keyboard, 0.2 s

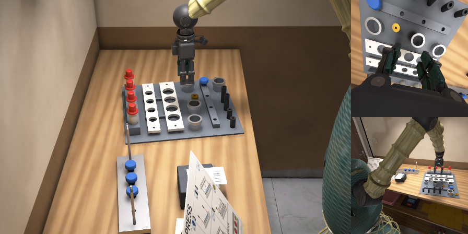R 23 927 1543, 0 100 -1, 13 -1 -99, 51. Base. Camera 1088, -1 59 81, 100 2 0

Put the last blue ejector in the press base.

> d21 f9 w40
